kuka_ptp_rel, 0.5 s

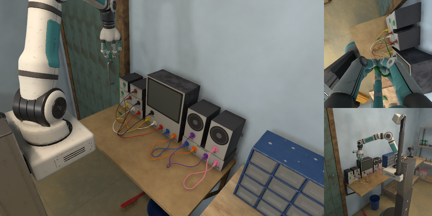R joints -33 19 91 -1 65 103, 536 305 449, 7 3 -100, 34 -94 -1, 5, tips 0 -11 145, 8 -3 144, 4 7 144, -7 10 145, -20 -7 145. Torso joints 894. Base. Camera -96 -623 853, 63 55 -55, 69 -72 7

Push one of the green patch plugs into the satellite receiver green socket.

PTP_REL {A1 -0.13, A2 -1.36, A3 -0.63, A4 0.24, A5 0.95, A6 0.40}
GRIP(0.0)
